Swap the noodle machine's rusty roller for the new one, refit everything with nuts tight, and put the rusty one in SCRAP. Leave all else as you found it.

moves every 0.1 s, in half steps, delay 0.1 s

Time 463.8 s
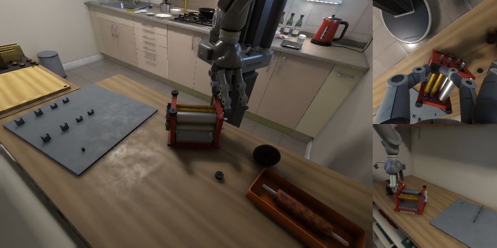C540 R534578391500600500521500402019t500478675i530626655m500520677r470626655e550442463

R497500501500598500500
R499500502500598500500e512500499
R499500502500598500500
R499500502500596500500
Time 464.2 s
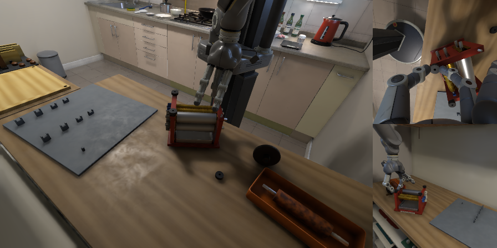C540 R534578391500600500448500415019t500478675i530626655m500520677r470626655e552442462

R499500502500596500500
R499500502500598500500
R499500502500598500500
R499500502500598500500
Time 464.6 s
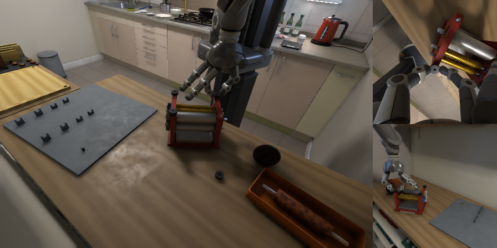C540 R534578391500600500403500474019t500478675i530626655m500520677r470626655e553442462

R499500502500598500500
R499500502500598500500
R499500502500598500500e514502498
R499500502500598500500
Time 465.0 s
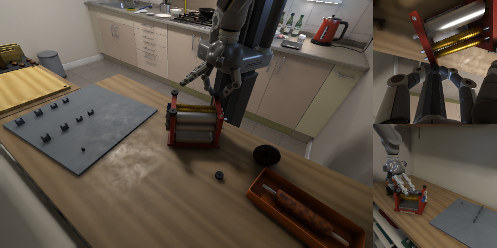C540 R533578391500600500413500549019t500477675i530626655m500520677r470626655e554442462

R502500501500596500500
R502500501500598500500
R500500500502598501500
R500500500502596501500
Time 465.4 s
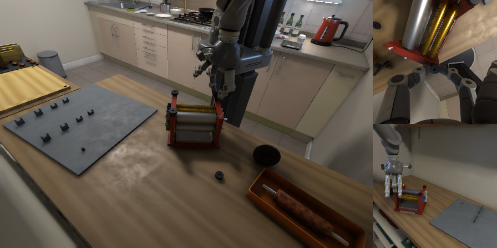C540 R533578391500600500470500596019t500478675i530626655m500520677r470626655e557443462

R500500500500594500500
R500500500500590500500
R500500500500570500500
R500500500500544500500e528504493
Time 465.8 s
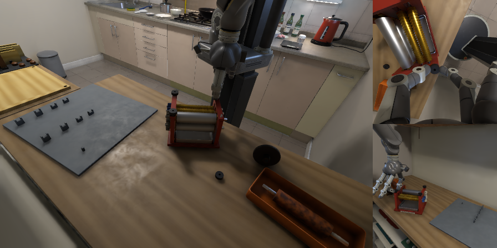C540 R534578392500600500539500592019t500478675i530626655m500520677r470626655e559443461

R500500500500530500500e547508489
R501500498500516500500
R500500500500504500500
hold
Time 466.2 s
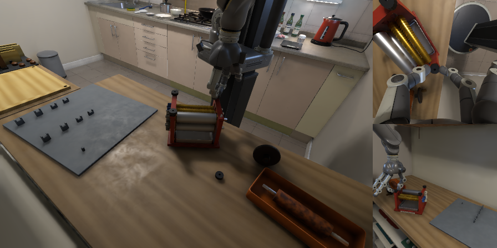C540 R534578392500600500556500583019t500478675i530626655m500520677r470626655e565444459

hold
Rt500514495m500478491
Rt500505498m500491497
Rt500499500m500501500
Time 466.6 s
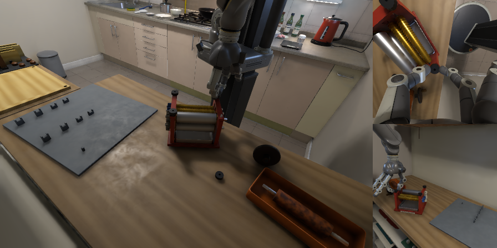C540 R534578392500600500556500583019t500478675i530626655m500520678r470626655e565444459

Rt500498500m500502500
Rt500497500m500503500
Rt500496500m500503500
Rt500494500i500499501m500505500r500499501
Rt500496500
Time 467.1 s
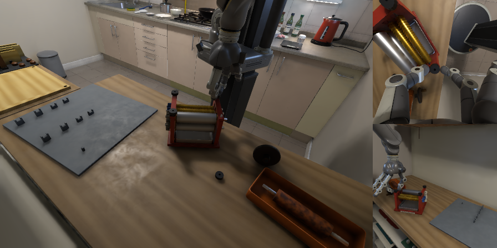C540 R534578392500600500556500583027t500473675i530626655m500524678r470626655e565444459

hold
Ri500499501r500499501
R500500500500498500500m500501500
R500500500500486500500
R500498500500470500500
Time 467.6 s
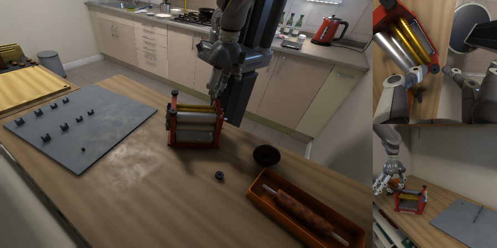C540 R534578392500600500555500583034t500470675i530625657m500528678r470625656e565444459

R500498500500448500500
R500498500500428500500
R500498500500412500500
R500498500500406500500
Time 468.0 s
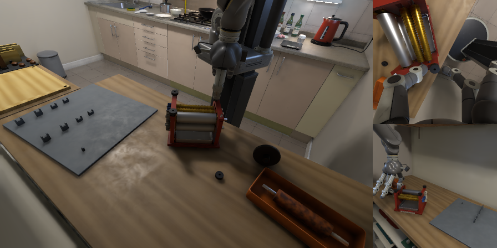C540 R534578391500600500519500598034t500470675i530625657m500528678r470625657e562443460

R499500502500402500500
R499500502500402500500
R500500500500402500500
R500500500500402500500
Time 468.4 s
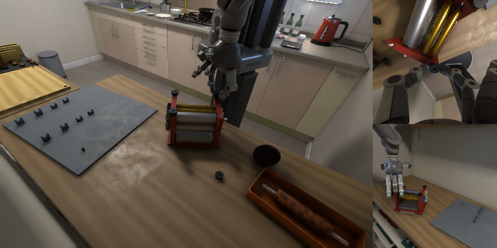C540 R534577392500600500447500585034t500470675i530625657m500528678r470625657e558443461

R500500500500402500500e496500500
R500500500500402500500
R500500500500404500500
R499500502500402500500
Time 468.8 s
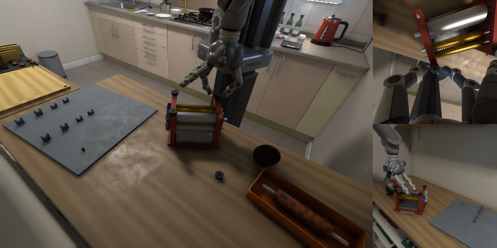C540 R534577391500600500403500524034t500470675i530625657m500528678r470625657e556442462

R500500500500402500500
R500498500500402500500
R500498500500402500500
R500500500500402500500
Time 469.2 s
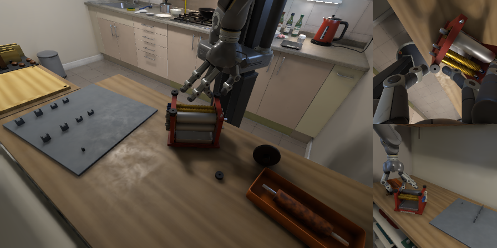C540 R534577391500600500413500450034t500470675i530625657m500528678r470625657e554442462

R500500500500402500500
R500500500501404498500
R499500502500402500500
R499500502500402500500
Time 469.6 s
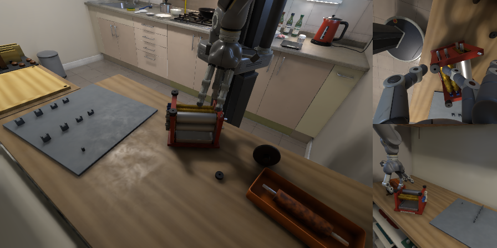C540 R534577391500600500472500404034t500470675i530625657m500528678r470625657e552442463

R500500500500402500500e502500496
R498500499500402500500
R500500500500402500500
R500500500500402500500
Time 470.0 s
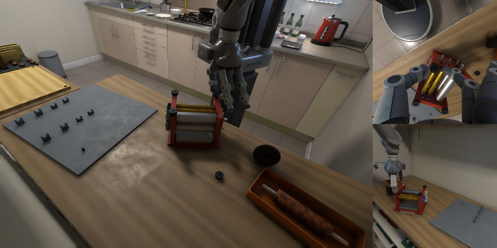C540 R534577391500600500546500411034t500470675i530625657m500528678r470625657e552442463

R500500500500402500500
R500500500500402500500
R500500500500402500500
R500500500499404502500
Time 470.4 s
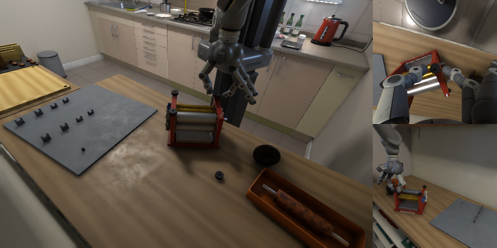C540 R534578391500600500595500468034t500470675i530625657m500528678r470625657e550442463

R500500500499404502500
R500500500500402500500
R498500499500408500500
R498500499500418500500
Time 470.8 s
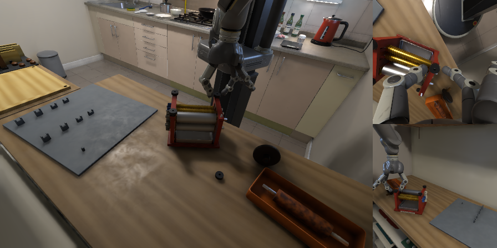C540 R534578391500600500590500543034t500470675i530625657m500528678r470625657e549442463

R500500500500436500500
R502500501500456500500
R501500503500478500500
R499500502500494500500
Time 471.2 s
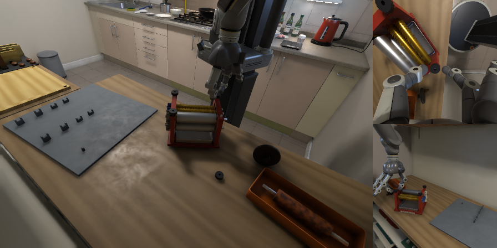C540 R534578391500600500558500581034t500470675i530625657m500528678r470625657e548442463

hold
hold
Rt500506500m500493500
R500500500t500511500m500488500
hold
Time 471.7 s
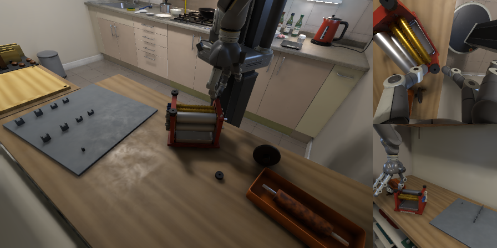C540 R534578392500600500556500583029t500473675i530625657m500525678r470625657e548442463

Rt500505499i500499501m500491497r500499501
Rt500513494i500496504m500477489r500496504
Rt500523489i500492506m500462479r500492507
Rt500526487i500491507m500460477r500492507
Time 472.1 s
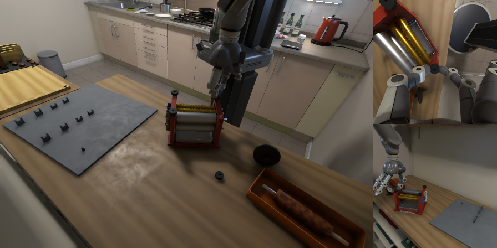C540 R534578392500600500556500583019t500478675i530623659m500520678r470623659e548442463

Rt500527488i500492506m500459478r500492507
Rt500526488i500492506r500491507
Ri500492505
Ri500492505r500494504
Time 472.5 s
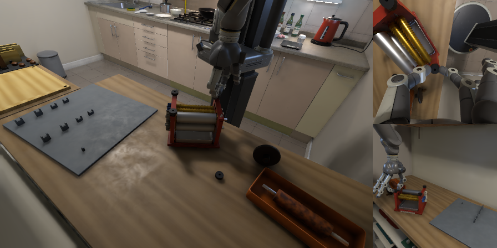C540 R534578392500600500556500583017t500479674i530612667m500519677r470613667e548442463

Ri500515489r500507494
Ri500515489r500508494
Ri500515488r500511491
Ri500506494r500511490
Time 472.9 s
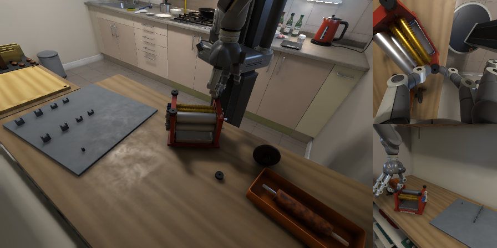C540 R534578392500600500556500583017t500479674i530621660m500519677r470617664e548442463

hold
Ri500506495
Rr500503498
hold
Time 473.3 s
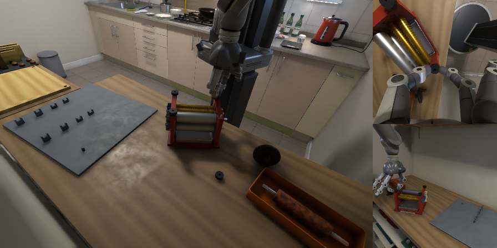C540 R534578392500600500556500583017t500479674i530624658m500519677r470625656e548442463

hold
hold
R500500500500516500500e508502497
R500500500500534500500
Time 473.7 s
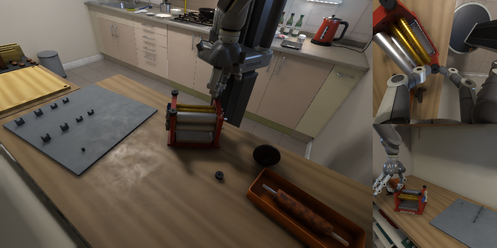C540 R534578392500600500558500582017t500479674i530627655m500519677r470627655e548442463

R500500500500554500500
R500500500500574500500
R500500500500588500500
R500500500501596498500
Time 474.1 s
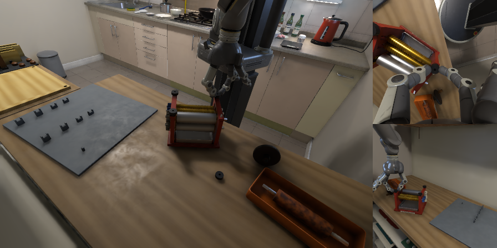C540 R534578392500600499589501546017t500479674i530627655m500519677r470626655e550442463

R498500499501598498500
R498500499500598500500
R500500500500598500500
R498500499500598500500
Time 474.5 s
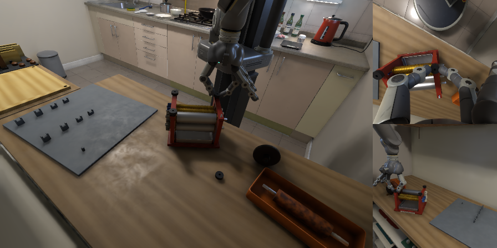C540 R534578392500600500596500472017t500479674i530627655m500519677r470626655e550442463

R498500499500598500500
R498500499500598500500e510502498
R498500499500598500500
R498500499498598499500
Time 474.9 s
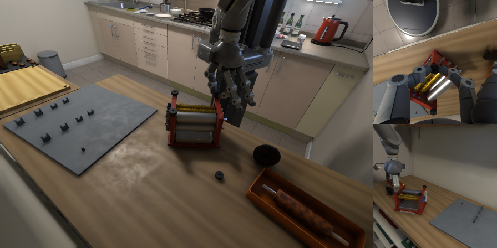C540 R534578391500600500549501413017t500479674i530627655m500519677r470626655e551442462

R497500501498598499500
R499500502500598500500
R497500501500598500500
R497500501500598500500
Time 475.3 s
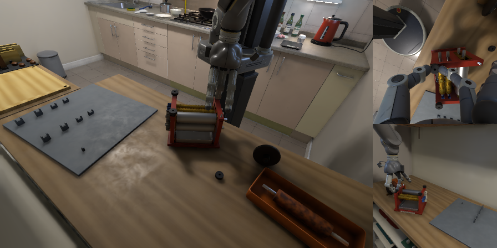C540 R534578391500600500475500403017t500479674i530627655m500519677r470626655e552442462

R499500502500598500500e512500499
R499500502500598500500
R499500502500598500500
R499500502500598500500
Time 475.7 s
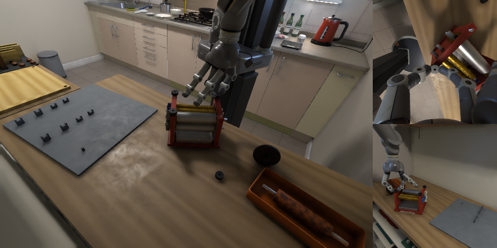C540 R534578391500600501415500447017t500479674i530627655m500519677r470626655e554443462

R499500502499598502500
R499500502499598502500
R499500502500598500500e514500498
R499500502500598500500
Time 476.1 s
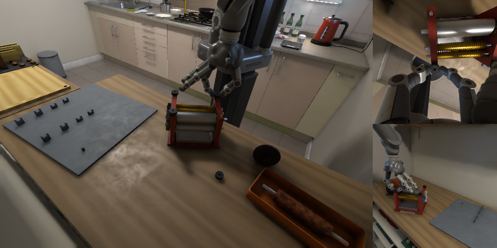C540 R534578391500600500402500521017t500479674i530627655m500519677r470626655e556443461

R499500502500598500500
R499500502500598500500
R500500500500598500500
R500500500502598501500
